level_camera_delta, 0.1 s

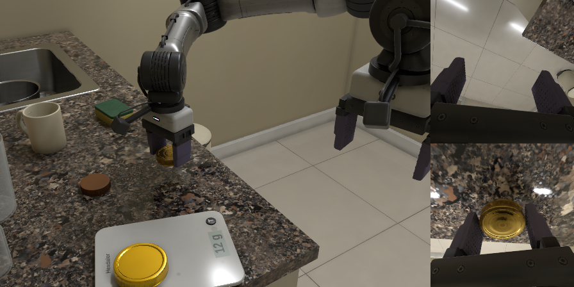R -95 459 736, 0 100 0, -74 0 67, 60. L 213 291 468, 0 100 0, -74 0 67, 94. Base. Camera 1425, 0 51 86, 100 1 0

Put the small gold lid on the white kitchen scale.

R501492500500500500491 L500500500 B500500500
